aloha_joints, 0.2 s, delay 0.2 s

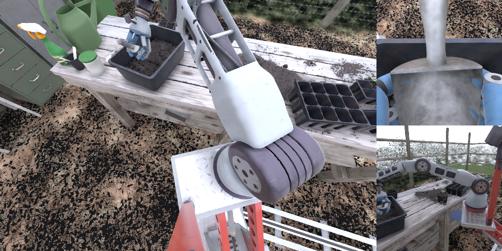R joints -14 65 47 33 95 -42, 831 294 1057, -51 43 -74, 63 78 2, 22, tips 18 -22 146, 18 16 145, -18 17 145, -18 -18 145. Torso joints 521. Base. Camera 207 176 1470, 42 -10 -90, -22 -97 0
[-0.245, 1.134, 0.816, 0.580, 1.662, -0.741, 0.18, 0.018, -0.022, 0.146, 0.018, 0.016, 0.145, -0.018, 0.017, 0.145, -0.018, -0.018, 0.145, 0.521, 0.000, 0.000, 0.000]

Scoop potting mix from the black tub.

[-0.236, 1.204, 0.800, 0.564, 1.604, -0.772, 0.00, 0.018, -0.002, 0.138, 0.018, -0.009, 0.133, -0.018, -0.011, 0.132, -0.018, 0.007, 0.133, 0.521, 0.000, 0.000, 0.000]
